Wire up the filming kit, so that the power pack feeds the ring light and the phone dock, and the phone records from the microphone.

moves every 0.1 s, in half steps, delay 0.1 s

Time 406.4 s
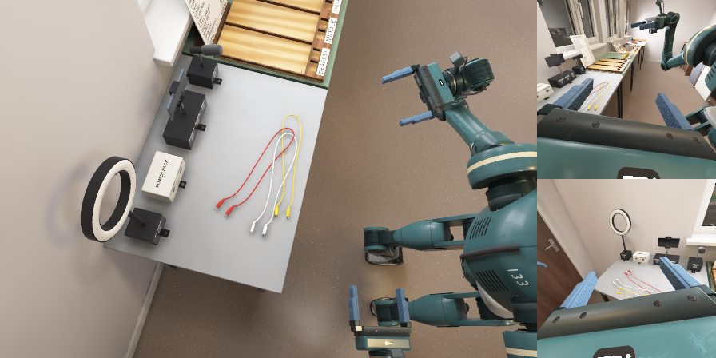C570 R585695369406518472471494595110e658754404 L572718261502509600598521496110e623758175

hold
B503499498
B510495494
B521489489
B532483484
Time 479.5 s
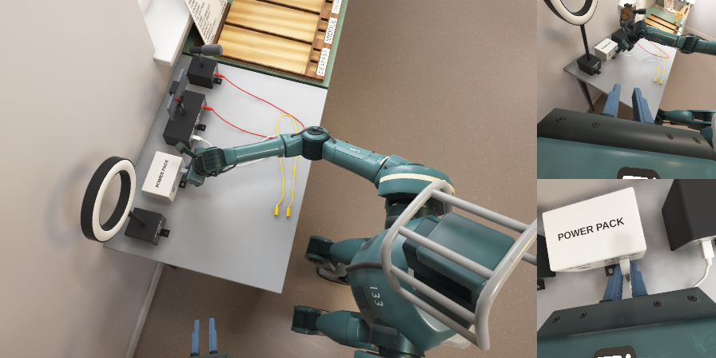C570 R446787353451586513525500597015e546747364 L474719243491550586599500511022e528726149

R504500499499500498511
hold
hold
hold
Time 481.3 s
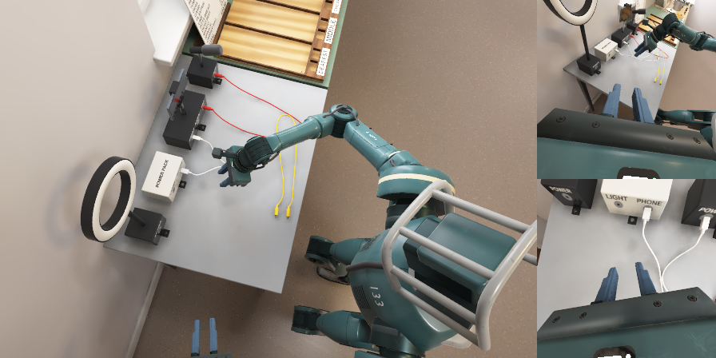C570 R479772342451586488475499597032e569746384 L474719243491550586599500511022e528726149

R552500475499460498500
R553498476499460498500
R553498476499460498500
R553498476500460500500
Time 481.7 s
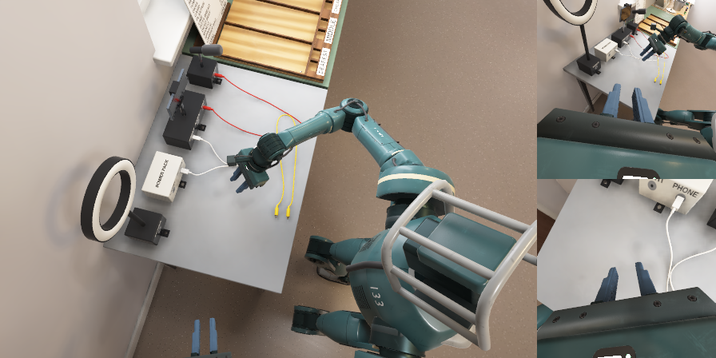C570 R489772337456586476451500587032e575745387 L474719243491550586599500511022e528726149

R555500475500460500500
R553500476499462498500
R553500476499460498500
R553498476500460500500
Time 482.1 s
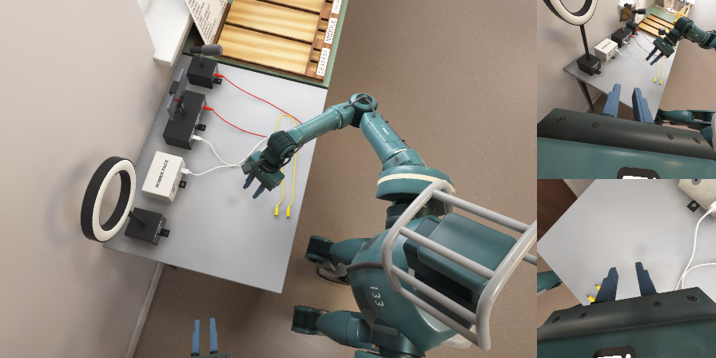C570 R502771331466586462426500567032e582742391 L474719243491550586599500511022e528726149

R555498478502460499500
R555500478502462499500
R555502478499462498500
R553508479499460498500
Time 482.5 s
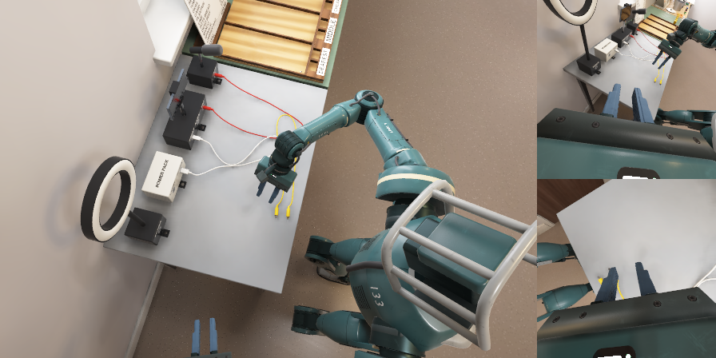C570 R512771327476587456411499546032e585741392 L474719243491550586599500511022e528726149

R542522485500460500500
R531536490502462499500
R520544493502466499500
R510542497500474500500
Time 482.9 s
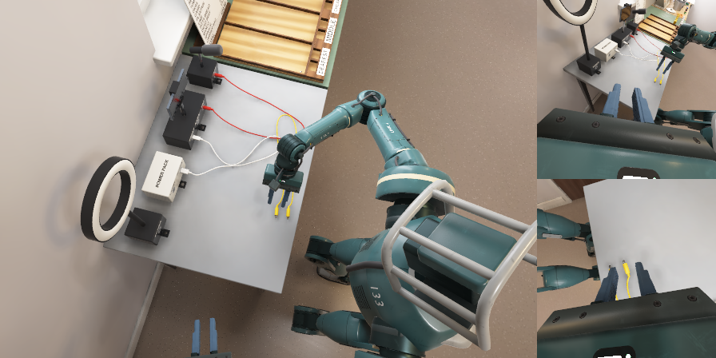C570 R520778324491587451401500517032e587742392 L474719243491550586599500511022e528726149

R504526499500486500500
R500510500
hold
hold
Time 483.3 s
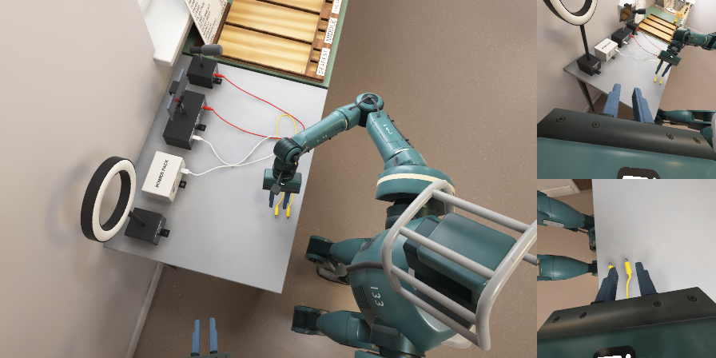C570 R521781324495587450401500511032e587744391 L474719243491550586599500511022e528726149

hold
R501516492500498500487
R502532483
R502540483
R499534490500500500500
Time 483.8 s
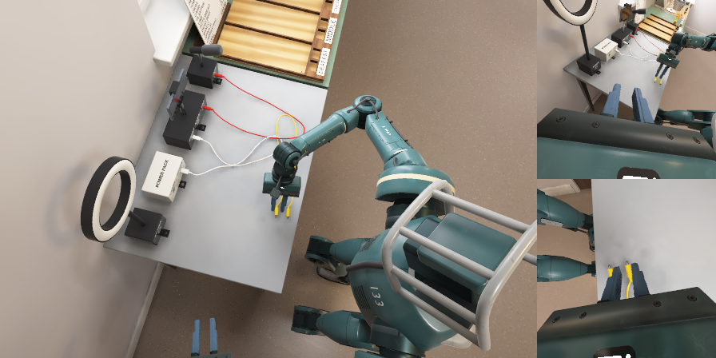C570 R521785322495587450400500510019e587745391 L474719243491550586599500511022e528726149

R501530494
R502530499
R501526504
R501522507
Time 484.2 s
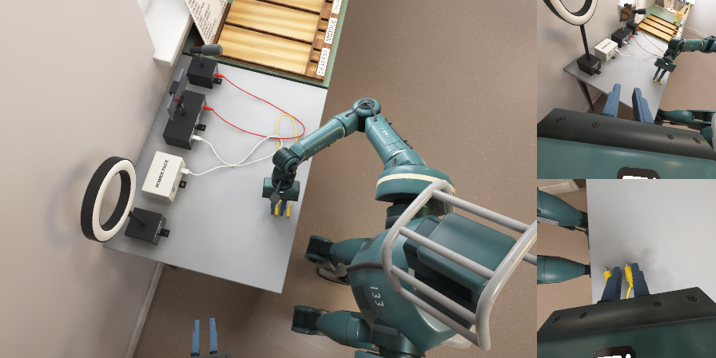C570 R521793321495586450400500510019e587748389 L474719243491550586599500511022e528726149

R502514514
R501506520
R500506518
hold
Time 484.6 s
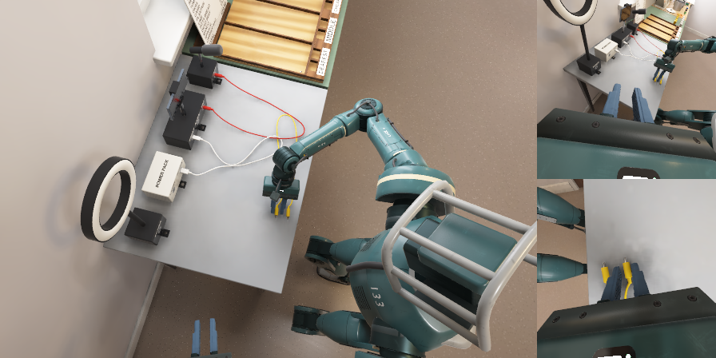C570 R521794323495586449400500510019e589748390 L475719243491550586599500511022e528726149

R501506507
hold
R501506507503500500481
hold
hold
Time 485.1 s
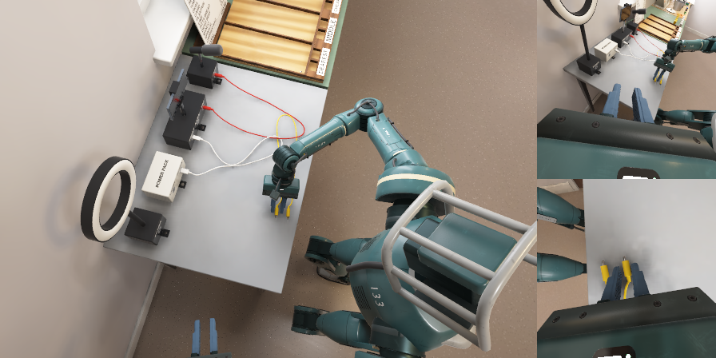C570 R522794324495586449400500510011e589748390 L475719243491550586599500511022e528726149

hold
hold
hold
R498488501
R496468501502502499500
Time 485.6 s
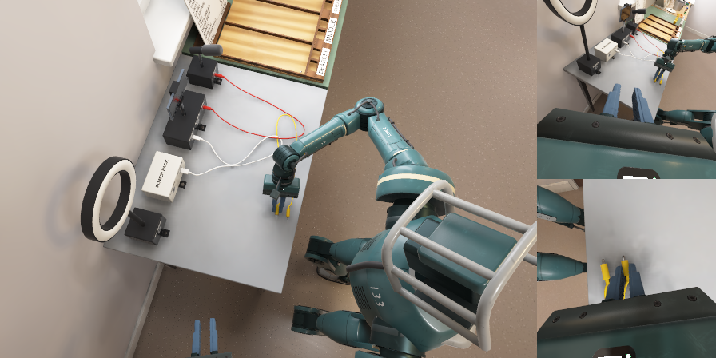C570 R521794324495586450400500510010e589747390 L475719243491550586599500511022e528726149

R482450500500512500500
R467450501500522500500
R457466502500532500500
R450486503498536501500
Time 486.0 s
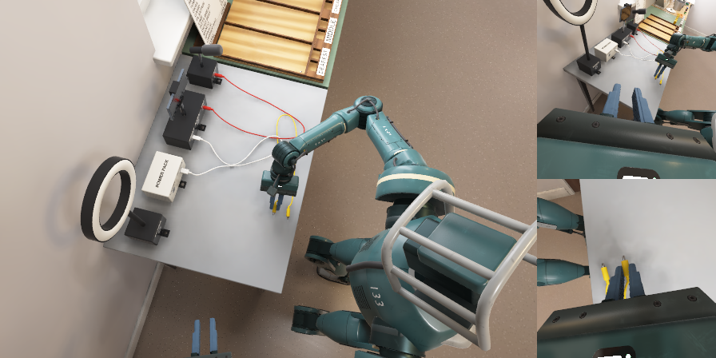C570 R517785325490587451402500520010e586746390 L474719243491550586599500511022e528726149

R447494502498538501500
R447496505500538500500
R449496504501538502500
R449496504501538502500
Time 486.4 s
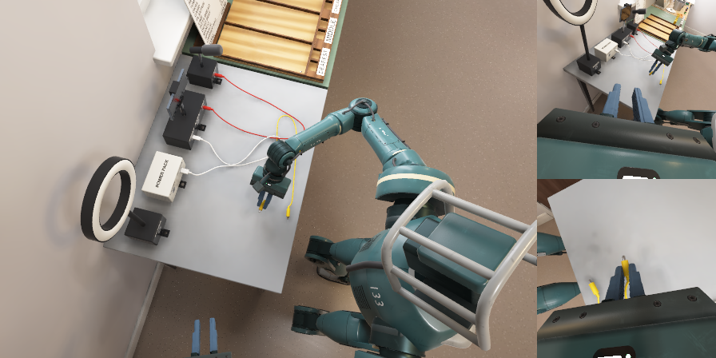C570 R506783325477587456411500546010e581748388 L474719243491550586599500511022e528726149

R449496504498538501500
R447496505498538501500
R448496507501540502500
R450494505501540502500
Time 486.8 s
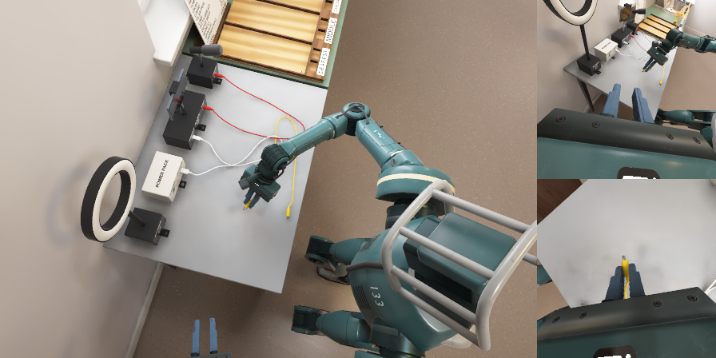C570 R495783326465586463428500569010e576750385 L474719243491550586599500511022e528726149

R450494505500538500500
R450496505500538500500
R450496505501538502500
R450496505500538503500
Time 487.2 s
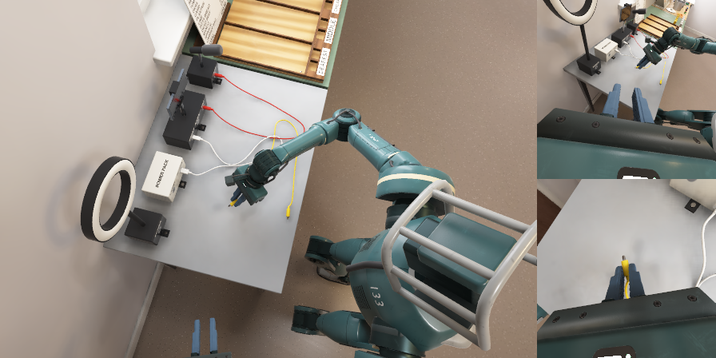C570 R484782327457587475450500587010e569752381 L474719243491550586599500511022e528726149

R451496507498538501500
R451496507500538500500
R451496507501538502500
R451496507501538502500
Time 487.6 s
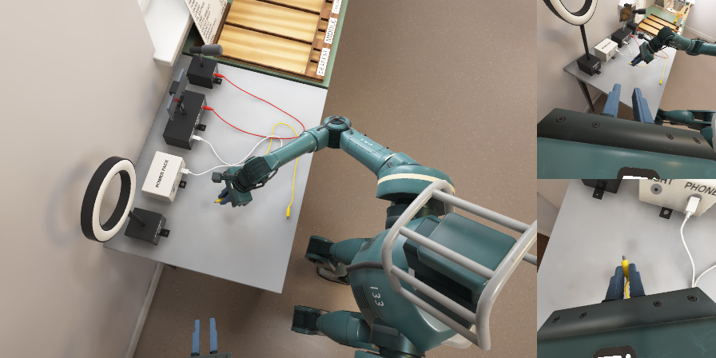C570 R474781329451586488476500597010e561753374 L474719243491550586599500511022e528726149

R452498509500538500500
R448502510500538500500
R445512512501538502500
R443520516500536503500
